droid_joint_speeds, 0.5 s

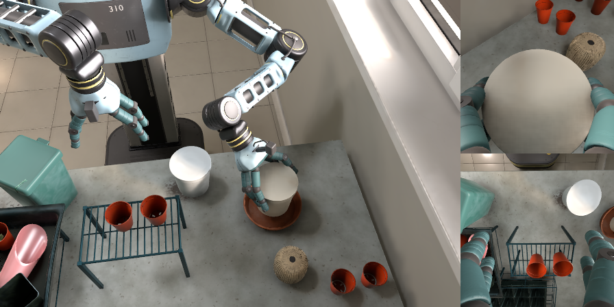R joints 126 -3 -107 53 -51 98 143, 494 33 314, 0 0 -100, 0 100 0, 112, tips 19 -66 131, 19 66 131, -19 66 131, -19 -66 131. L joints 46 58 -49 113 -156 98 -6, 544 371 108, 50 50 -71, 71 -71 0, 108, tips 19 65 131, 19 -59 131, -19 -49 132, -19 50 132. Torso joints 555. Camera 993 212 905, -57 7 -82, 13 99 -1

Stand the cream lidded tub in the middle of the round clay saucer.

[0.00, 0.00, 0.00, 0.01, 0.00, 0.00, 0.00, 0.00, 0.000, 0.000, 0.000, 0.000, 0.000, 0.000, 0.000, 0.000, 0.000, 0.000, 0.000, 0.000, -0.04, 0.00, -0.05, -0.03, -0.04, -0.07, 0.05, 0.17, 0.000, 0.000, 0.000, 0.000, 0.000, 0.000, 0.000, 0.000, 0.000, 0.000, 0.000, 0.000, 0.001]
